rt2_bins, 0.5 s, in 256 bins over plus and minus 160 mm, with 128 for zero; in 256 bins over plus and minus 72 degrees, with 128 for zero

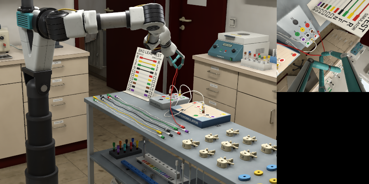R 782 -132 217, 64 21 -74, 70 22 67, 32, tips 0 53 154, 5 -4 195, -7 -3 196. Base. Camera -838 -1829 763, 60 75 -28, 79 -62 2

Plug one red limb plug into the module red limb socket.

0 124 122 168 128 128 136 199 128 128 128 128 128 128 128 128 128 128 128 128
